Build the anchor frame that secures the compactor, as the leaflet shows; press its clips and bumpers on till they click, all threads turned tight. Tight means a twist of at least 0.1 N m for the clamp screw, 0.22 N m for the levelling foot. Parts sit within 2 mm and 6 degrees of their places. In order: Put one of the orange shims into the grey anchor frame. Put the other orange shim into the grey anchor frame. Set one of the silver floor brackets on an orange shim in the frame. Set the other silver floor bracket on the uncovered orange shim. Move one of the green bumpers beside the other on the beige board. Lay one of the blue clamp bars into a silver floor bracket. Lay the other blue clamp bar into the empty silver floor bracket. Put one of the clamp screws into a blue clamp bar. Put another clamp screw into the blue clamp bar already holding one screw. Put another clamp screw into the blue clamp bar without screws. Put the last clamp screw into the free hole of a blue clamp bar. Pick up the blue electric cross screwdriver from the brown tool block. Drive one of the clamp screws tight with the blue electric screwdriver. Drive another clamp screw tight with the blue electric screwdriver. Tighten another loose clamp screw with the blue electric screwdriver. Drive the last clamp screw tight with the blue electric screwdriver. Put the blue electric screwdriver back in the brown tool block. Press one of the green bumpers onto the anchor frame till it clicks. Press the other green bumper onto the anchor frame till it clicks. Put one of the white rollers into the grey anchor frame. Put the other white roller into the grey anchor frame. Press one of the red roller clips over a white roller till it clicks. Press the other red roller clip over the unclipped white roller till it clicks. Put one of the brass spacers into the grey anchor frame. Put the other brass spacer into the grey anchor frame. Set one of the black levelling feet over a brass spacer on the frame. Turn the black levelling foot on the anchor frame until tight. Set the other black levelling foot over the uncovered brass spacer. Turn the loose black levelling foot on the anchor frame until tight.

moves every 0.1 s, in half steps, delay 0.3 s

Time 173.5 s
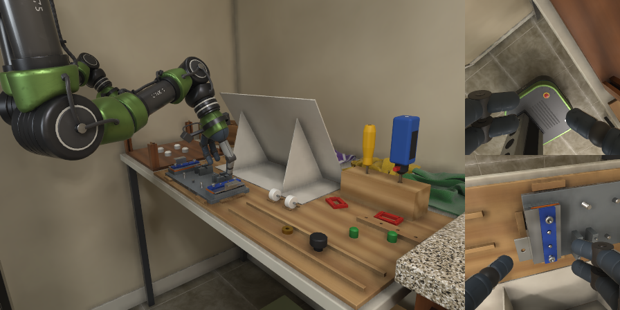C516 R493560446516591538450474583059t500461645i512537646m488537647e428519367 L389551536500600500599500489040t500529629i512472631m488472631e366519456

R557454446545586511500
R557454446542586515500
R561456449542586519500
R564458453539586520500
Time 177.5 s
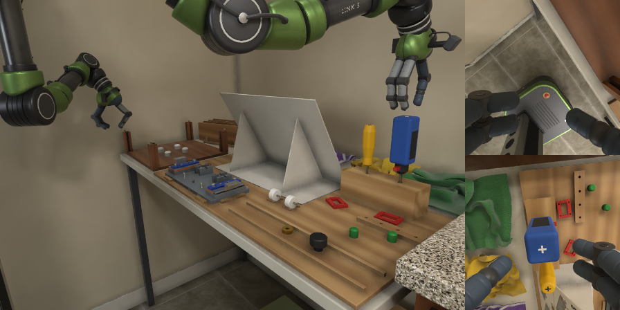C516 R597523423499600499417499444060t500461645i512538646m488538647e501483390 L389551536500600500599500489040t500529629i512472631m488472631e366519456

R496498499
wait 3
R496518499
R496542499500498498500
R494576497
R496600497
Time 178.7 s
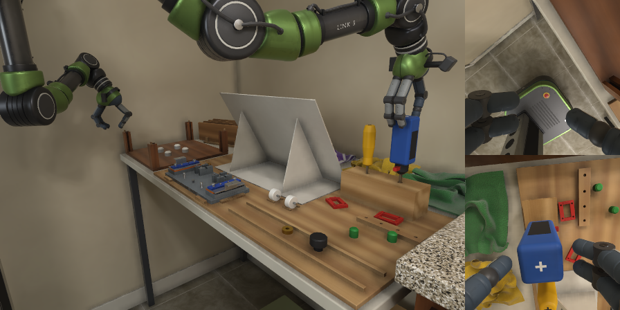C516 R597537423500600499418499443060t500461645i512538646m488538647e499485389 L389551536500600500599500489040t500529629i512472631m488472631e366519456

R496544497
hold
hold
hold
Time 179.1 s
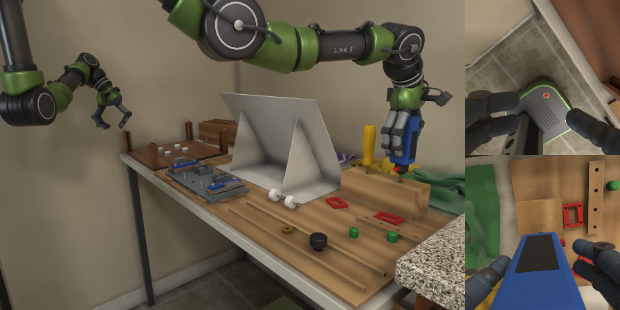C516 R597551423500600499418499443060t500461645i512538646m488538647e499485389 L389551536500600500599500489040t500529629i512472631m488472631e366519456

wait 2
Rt500505500i500495500m500495500
hold
Rt500505500i500495500m500495500
Rt500505500i500495500m500495500
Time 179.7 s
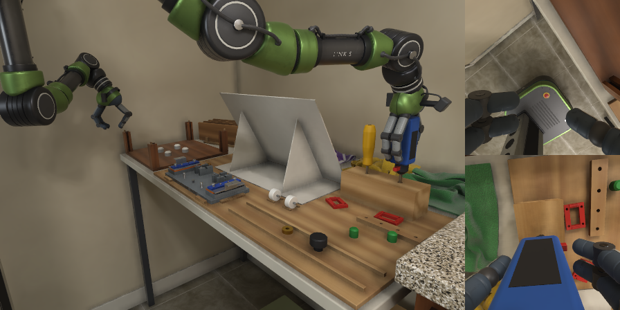C516 R597552423500600499418500443060t500461645i512538646m488538647e499485389 L389551536500600500599500489040t500529629i512472631m488472631e366519456

Rt500505500i500495500m500495500
R498498500t500505500i500495500m500495500
Rt500505500i500495500m500495500
Rt500505500i500495500m500495500
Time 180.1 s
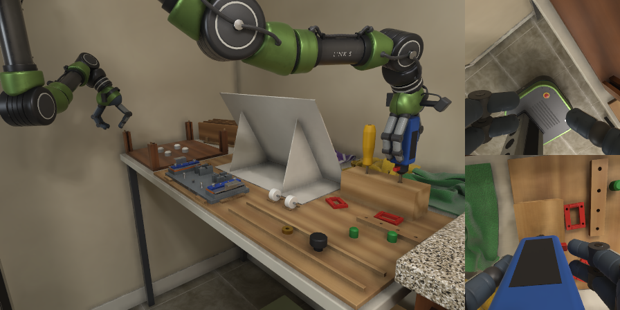C516 R597552423500600499418500443047t500467645i512532647m488532647e499485389 L389551536500600500599500489040t500529629i512472631m488472631e366519456

Rt500499500i500499500m500499500
Rt500516495i500488497m500488497
Rt500532486i500476491m500476491
Rt500542477i500467486m500467486
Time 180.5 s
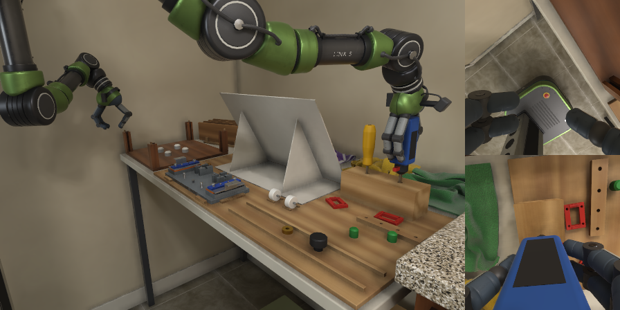C516 R597552423500600499418500443039t500471646i512528647m488528647e500485389 L389551536500600500599500489040t500529629i512472631m488472631e366519456

Rt500540478m500467486
Ri500466486m500466486
hold
hold
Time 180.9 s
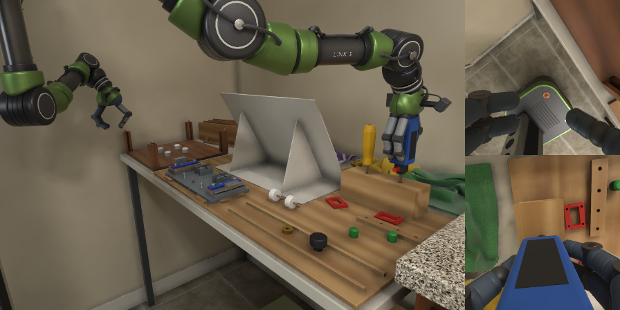C516 R597552423500600499418499443035t500474644i512526646m488526646e500485389 L389551536500600500599500489040t500529629i512472631m488472631e366519456

hold
hold
R498494500
hold
R498492500
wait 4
R498468500
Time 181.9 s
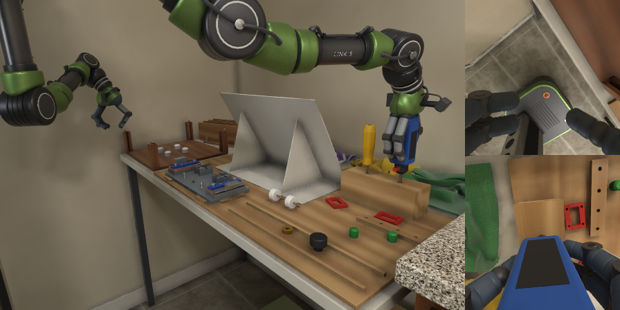C516 R597552423500600499418499443035t500474644i512526646m488526646e500485389 L389551536500600500599500489040t500529629i512472631m488472631e366519456

R498436500
R496392499
R489366494500498500500
R452380468500490500500
R410416439500482500500
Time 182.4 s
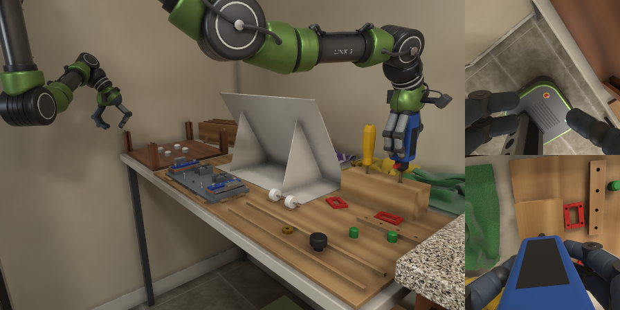C516 R597547423500600499418499443035t500474644i512526646m488526646e499485389 L389551536500600500599500489040t500529629i512472631m488472631e366519456

R374460413500476500500
R357482405500472500500
R347492419500470502500
R341496444500468502500
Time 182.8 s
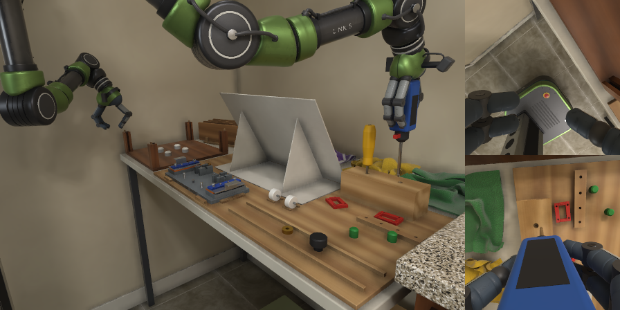C516 R587530417501600499422500437035t500474644i512526646m488526646e491494385 L389551536500600500599500489040t500529629i512472631m488472631e366519456

R342498497500466502500
R347498547500466502500
R355498586500464502500
R360498605500464502500t500538480i500466485m500466485
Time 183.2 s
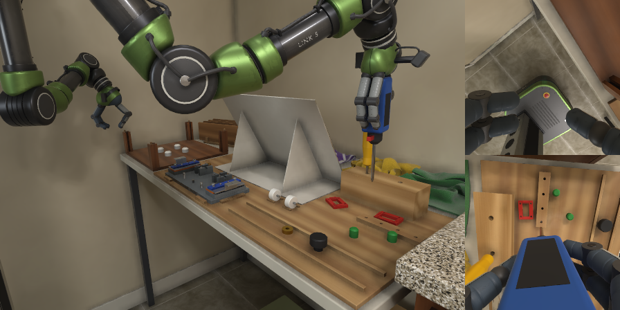C516 R567529406501600499432500427035t500474644i512526646m488526646e474508378 L389551536500600500599500489040t500529629i512472631m488472631e366519456

R363498612500462502500
R365498614500462502500
R365498614500462502500
R365498614500462502500
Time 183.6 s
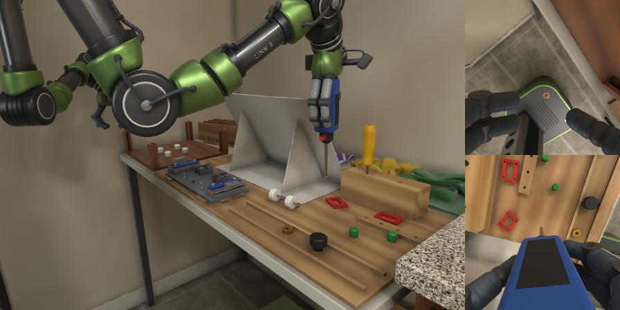C516 R544529419501600499447500415035t500474644i512526646m488526646e460514380 L389551536500600500599500489040t500529629i512472631m488472631e366519456

R365498614502462502500
R365498614502462502500
R367498615502462502500
R367498615502462502500
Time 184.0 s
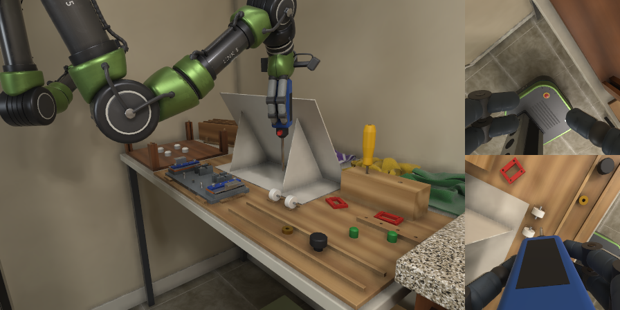C516 R521529439501600499468499405035t500474644i512526646m488526646e451516383 L389551536500600500599500489040t500529629i512472631m488472631e366519456

R367498615502462502500
R367498615502462500500
R367498615502464500500
R367498615502464500500
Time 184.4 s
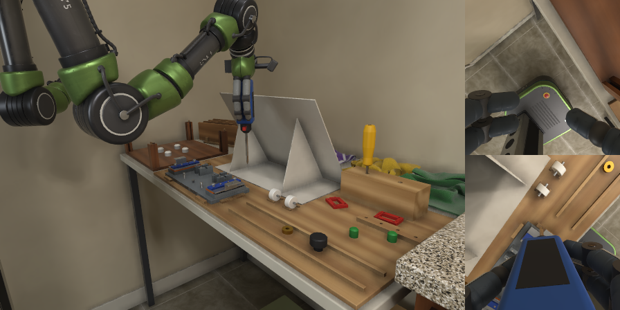C516 R503529455501600499485499401035t500474644i512526646m488526646e446516386 L389551536500600500599500489040t500529629i512472631m488472631e366519456

R367496615502466502500
R367496613500466502500
R367496613500468502500
R369500613502468500500
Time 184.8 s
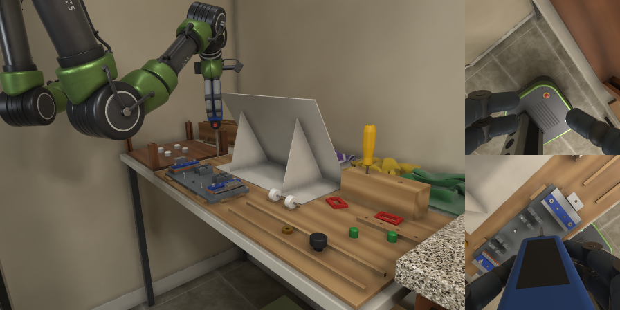C516 R482529473501600500505500400035t500474644i512526646m488526646e443515392 L389551536500600500599500489040t500529629i512472631m488472631e366519456

R374516606502470500500
R388536594502472500500
R421552564502480502500
R456558536502486502500
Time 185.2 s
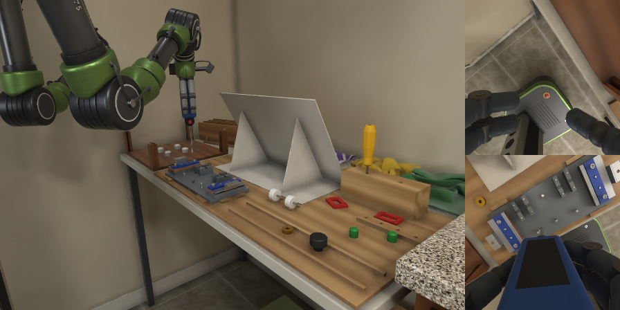C516 R462530491501600499522499403035t500474644i512526646m488526646e440513402 L389551536500600500599500489040t500529629i512472631m488472631e366519456

R484546512
hold
hold
hold
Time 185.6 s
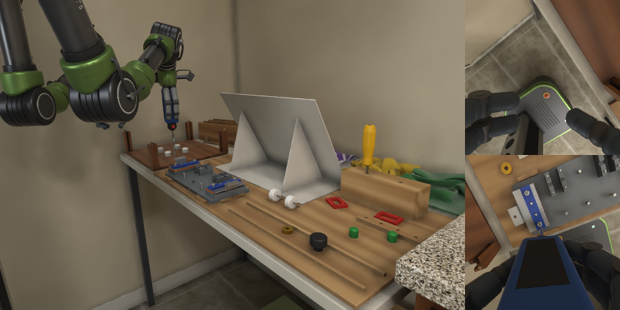C516 R449537501500600499533499406035t500474644i512526646m488526646e438512406 L389551537500600500599500489040t500529629i512472631m488472631e366519456

hold
hold
hold
hold
